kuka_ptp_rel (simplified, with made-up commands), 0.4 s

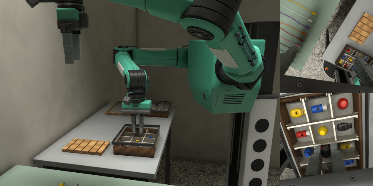R joints 93 3 -99 102 -88 78 26, 430 120 63, -2 3 -100, 96 -28 -3, 17. L joints 124 46 -103 79 111 -106 34, 623 343 374, 0 0 -100, 0 -100 0, 110. Torso joints 555. Camera 508 1000 419, -10 -97 -22, -99 10 -1

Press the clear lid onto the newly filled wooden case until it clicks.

R: PTP_REL {A1 0.11, A2 -1.43, A3 -0.54, A4 -0.56, A5 -0.45, A6 0.33, A7 0.91}
R: GRIP(0.0)
